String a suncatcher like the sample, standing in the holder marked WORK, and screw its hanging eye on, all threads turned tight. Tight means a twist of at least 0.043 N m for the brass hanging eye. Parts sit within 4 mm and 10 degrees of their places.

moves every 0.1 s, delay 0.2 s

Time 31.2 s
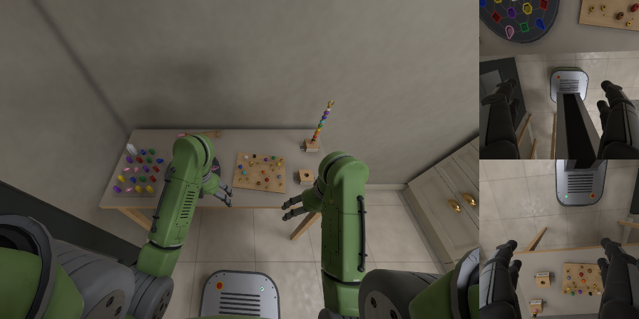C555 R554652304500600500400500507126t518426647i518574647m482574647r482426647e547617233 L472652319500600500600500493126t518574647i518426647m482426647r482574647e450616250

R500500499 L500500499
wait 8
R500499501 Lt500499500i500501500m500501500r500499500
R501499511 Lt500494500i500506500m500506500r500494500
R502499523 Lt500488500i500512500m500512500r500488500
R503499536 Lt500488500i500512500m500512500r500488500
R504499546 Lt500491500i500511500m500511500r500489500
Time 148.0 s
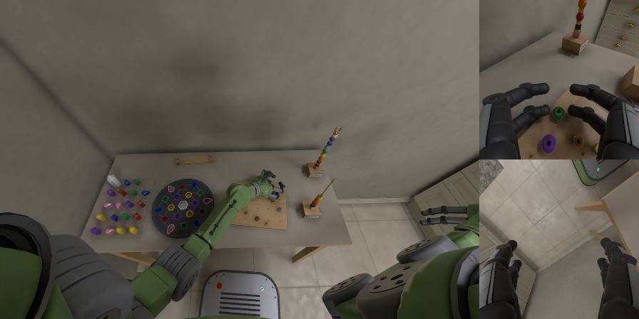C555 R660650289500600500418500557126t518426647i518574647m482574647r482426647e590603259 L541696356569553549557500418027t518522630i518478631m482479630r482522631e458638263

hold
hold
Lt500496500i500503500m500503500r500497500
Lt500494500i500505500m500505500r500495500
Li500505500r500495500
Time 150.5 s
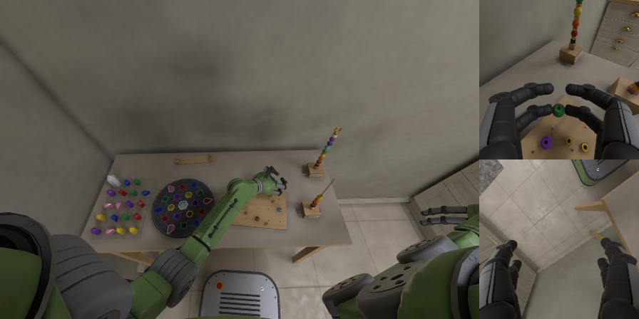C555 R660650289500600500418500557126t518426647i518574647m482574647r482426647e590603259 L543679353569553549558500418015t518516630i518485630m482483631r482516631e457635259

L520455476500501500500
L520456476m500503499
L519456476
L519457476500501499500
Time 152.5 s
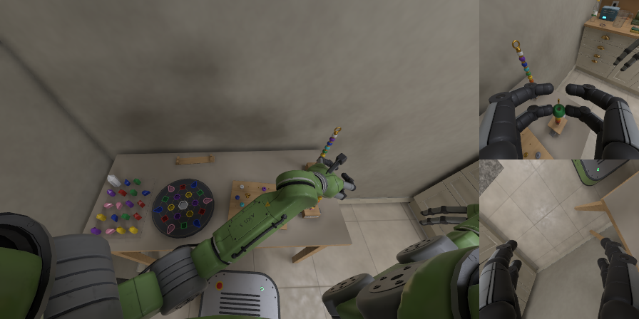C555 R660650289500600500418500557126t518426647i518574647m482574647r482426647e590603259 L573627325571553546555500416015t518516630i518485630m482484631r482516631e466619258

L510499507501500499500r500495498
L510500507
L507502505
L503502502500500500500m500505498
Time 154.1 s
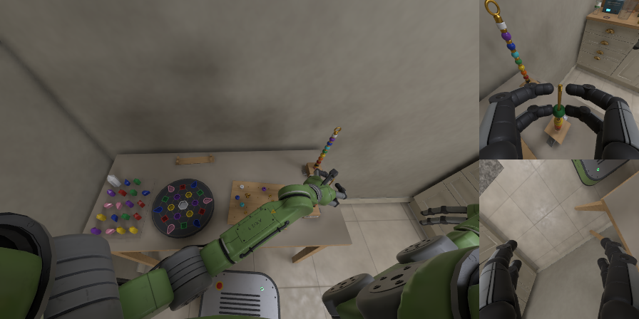C555 R660650289500600500418500557126t518426647i518574647m482574647r482426647e590603259 L578653328571553546555500416015t518516630i518485630m482484631r482516631e467626259

L499512499
hold
Lr500495497
hold
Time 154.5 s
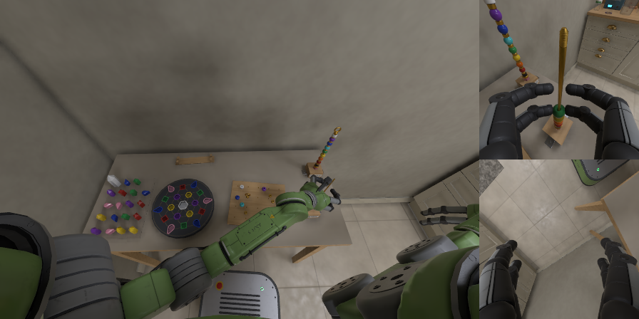C555 R660650289500600500418500557126t518426647i518574647m482574647r482426647e590603259 L578660328571553547555500416015t518516630i518485630m482484631r482516631e467628259

hold
Lr500495498
Lt500504500i500495500m500500498r500500498
Lm500499498r500501498
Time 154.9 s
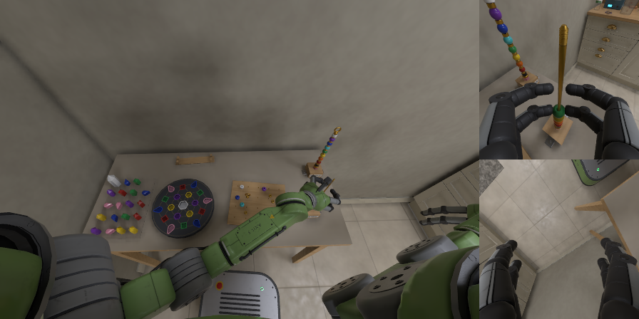C555 R660650289500600500418500557126t518426647i518574647m482574647r482426647e590603259 L578660328571553547555500416015t518516630i518485630m482484631r482516630e467628259

Lm500498498r500501498
Lr500501499
Lm500498500r500502500
Lm500498501r500502501
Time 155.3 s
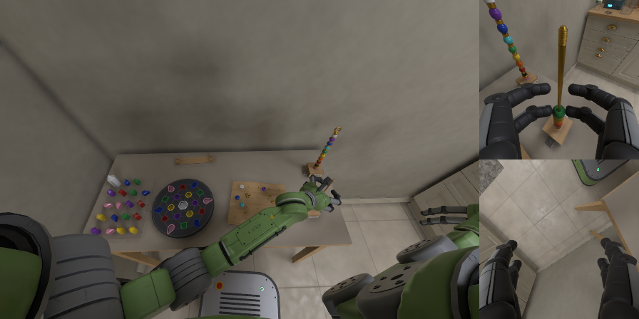C555 R660650289500600500418500557126t518426647i518574647m482574647r482426647e590603259 L578660328571553547555500416024t518520630i518480631m482482629r482517629e467628259

L496499497r500502502
L488498492m500498501r500502502
L479497487t500499500i500501500m500500501r500501501
L471497484500499500500t500496499i500504498m500503499r500497499
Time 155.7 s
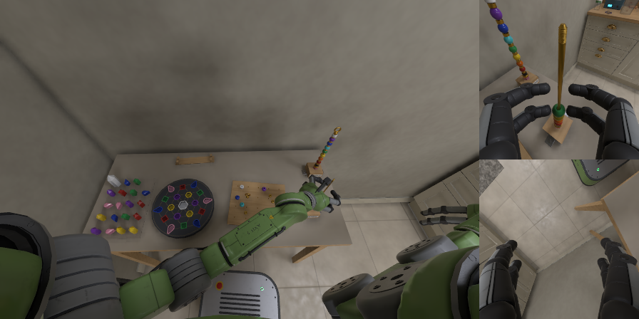C555 R660650289500600500418500557126t518426647i518574647m482574647r482426647e590603259 L576660327571553547555500416024t518520630i518480631m482480630r482519630e465628258

L464500486500497500500t500499500i500501500m500500501r500499500
L458507492500494500500t500498499i500503499m500503499r500497499
L454514498500493500500t500501501i500500501m500500501r500500501
L452517502500492499500t500499500i500502500m500502500r500498500
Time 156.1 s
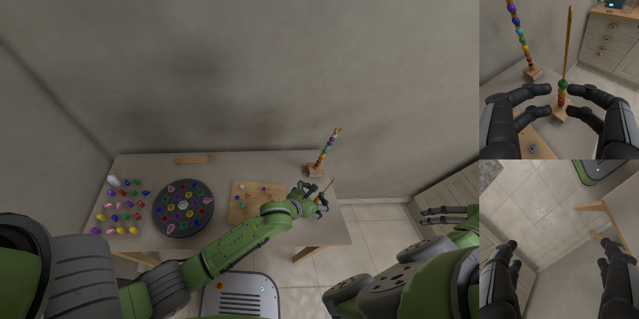C555 R660650289500600500418500557126t518426647i518574647m482574647r482426647e590603260 L561661322569553550558500419020t518518630i518482630m482481630r482518630e452629251

L452518503501491500500t500500501i500500501m500500501r500500501
L453517502501491500500
L453517502500491500500
L453517502500491500500r500501500
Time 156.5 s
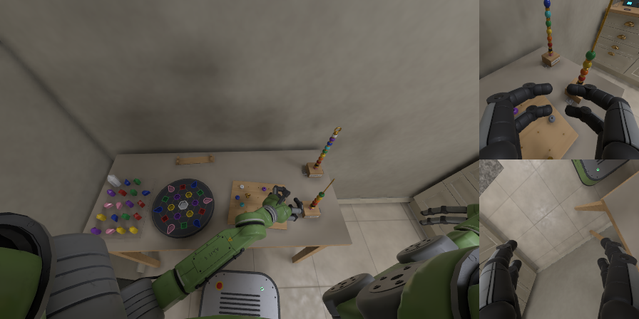C555 R660650289500600500418500557126t518426647i518574647m482574647r482426647e590603259 L543667323563553557567500425019t518518630i518483630m482482630r482517630e443629244

L452518502500491500500
L452518502501491500500
L455519502501491500500
L462520502500492500500
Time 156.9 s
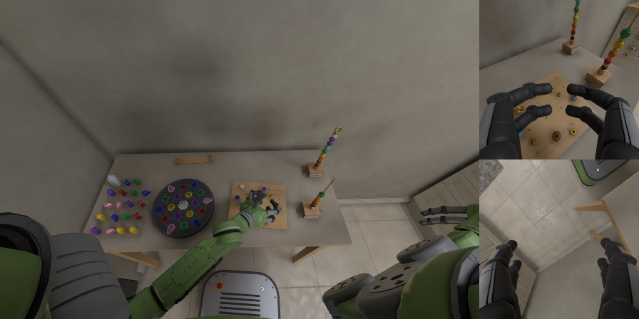C555 R660650289500600500418500557126t518426647i518574647m482574647r482426647e590603260 L520676325555553565577500436019t518518631i518482631m482482631r482518631e432628231

L472521502500494500500
L484521501
L493516500
L498508500
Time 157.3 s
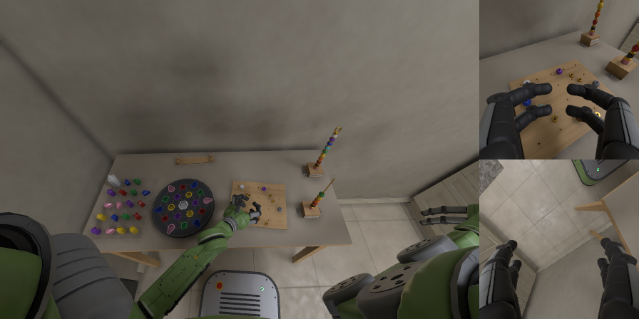C555 R660650289500600500418500557126t518426647i518574647m482574647r482426647e591603260 L508685326549553569582500442019t518518631i518482631m482482631r482518631e431628226

hold
hold
hold
L498508499
L497516499
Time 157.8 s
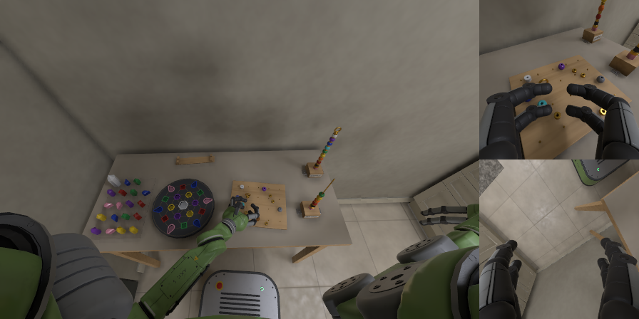C555 R660650289500600500418500557126t518426647i518574647m482574647r482426647e590603260 L508687326549553570582500443019t518518631i518482631m482482631r482518631e431629226

L497520500
L498520500
L499515500500499501500
L499510499
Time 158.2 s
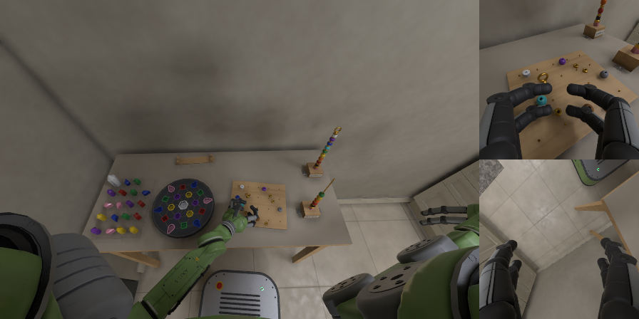C555 R660650289500600500418500557126t518426647i518574647m482574647r482426647e590603260 L507693326549553570582500443019t518518631i518482631m482482631r482518631e432631227

Re500499500 L498505499500500500500e499506499
L499501499
hold
Lt500497500i500503500m500503500r500497500
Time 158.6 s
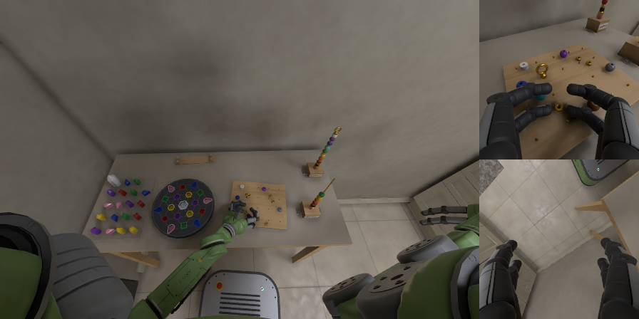C555 R660650289500600500418500557126t518426647i518574647m482574647r482426647e590602260 L507697326548553570582500443019t518518631i518482631m482482631r482518631e432633228

Lt500495500i500505500m500505500r500495500
Li500505500m500505500
Lt500496500i500505500m500505500r500495500
Lt500497500i500505500m500505500r500495500
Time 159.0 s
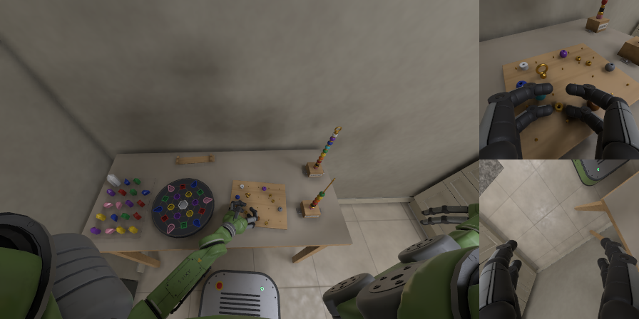C555 R660649289500600500418500557126t518426647i518574647m482574647r482426647e590602260 L507697326548553570582500443015t518515631i518484631m482484631r482516631e432633228

Lt500497500i500505500m500505500r500495500
Lt500497500i500505500m500501500r500499500
Lt500496500i500505500m500500499r500500499
Lt500496500i500505500
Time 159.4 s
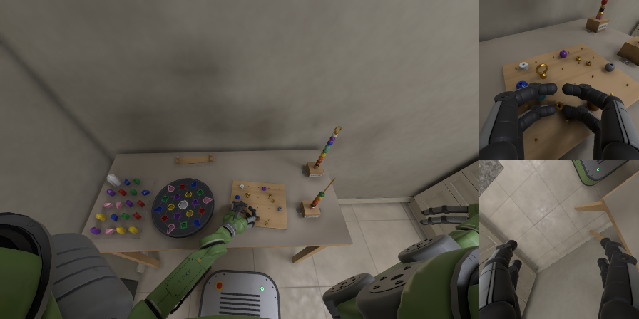C555 R660649289500600500418500557126t518426647i518574647m482574647r482426647e590602260 L507697326548553570582500443004t518510631i518491631m482488632r482512632e432633228

Lt500496500i500503500m500500499
Lt500500499i500502499m500502499r500498499
Lt500499499i500503498m500504499r500496499
hold
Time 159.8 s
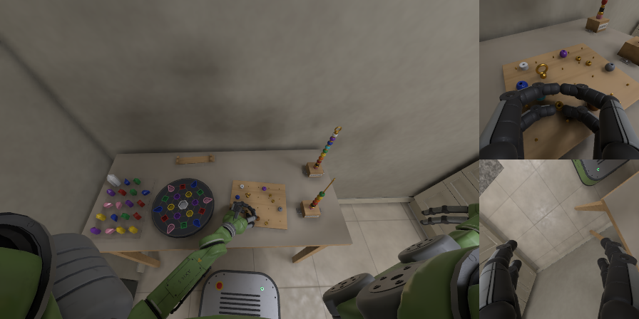C555 R660649289500600500418500557126t518426647i518574647m482574647r482426647e590602260 L507697326548553570582500443000t518507631i518494632m482488631r482512631e432633228

Lt500499499
hold
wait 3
L499498500e501494502
L499491499e500492500
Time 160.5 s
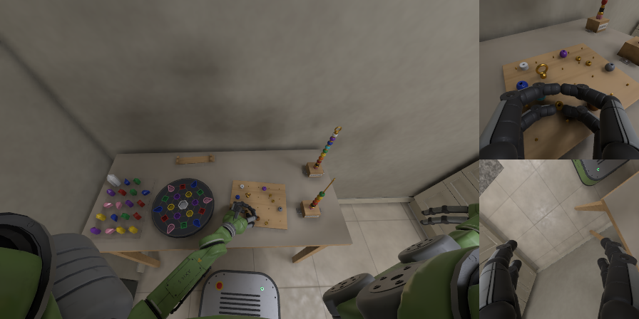C555 R660649289500600500418500557126t518426647i518574647m482574647r482426647e590602260 L507697326548553570582500443000t518508631i518495631m482488631r482512631e432633228

L500482499m500504498e497493497
L503471499e494496496
L508461500500501500500e493499498
Re500500500 L517458500500503500500e496502503
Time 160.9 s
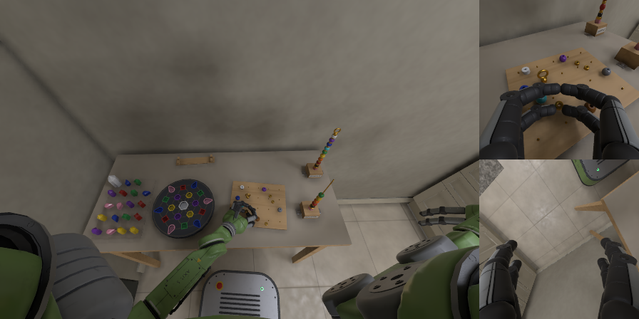C555 R660651289500600500418500557126t518426647i518574647m482574647r482426647e590603260 L508691326548553570582500443000t518508631i518495631m482488631r482512631e431632227

L527457500500506500500
L533458501500507500500
L536461501500507500500
L537461500500507500500
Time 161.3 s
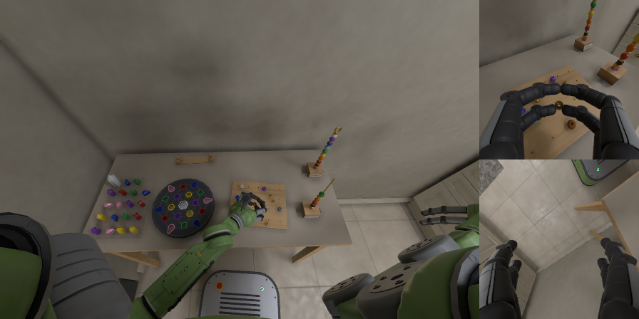C555 R660650289500600500418500557126t518426647i518574647m482574647r482426647e590602260 L517674326552553567579501438000t518508631i518495631m482488631r482512631e430631229

L536461500500507499500
L536462500500507499500
L536462500500507500500
L536461499500507500500
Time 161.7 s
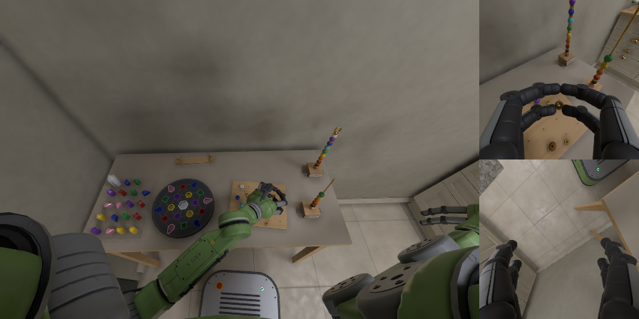C555 R660650289500600500418500557126t518426647i518574647m482574647r482426647e590602259 L535656326559553561571500430000t518508631i518495631m482488631r482512631e438630240

L536461500500507500500
L536461500500507500500
L536461500499507500500
L535461500499507499500
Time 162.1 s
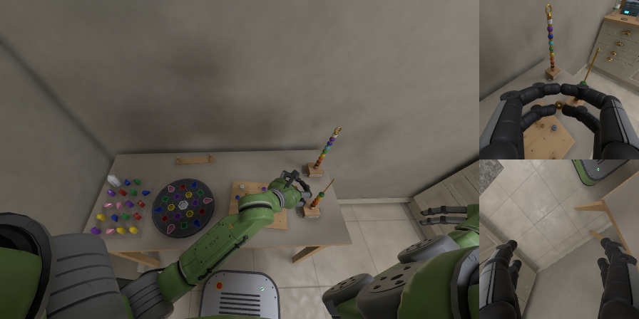C555 R660650289500600500418500557126t518426647i518574647m482574647r482426647e590602259 L552639326565553554564501423000t518508631i518495631m482488631r482512631e450628249

L534465500500507499500
L530476501500506500500
L523489503500504500500
L514500503
